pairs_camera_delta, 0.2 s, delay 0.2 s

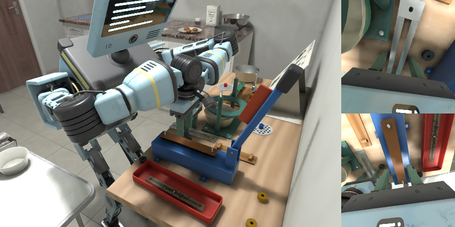R 46 49 772, 1 85 53, -51 46 -73, 48. L 83 67 971, 2 85 53, -51 46 -72, 57. Base. Camera 1434, -1 -85 -53

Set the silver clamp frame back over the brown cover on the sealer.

R: position x=-1 y=+1 z=-1 | L: position x=+0 y=-1 z=-1 grip=-18
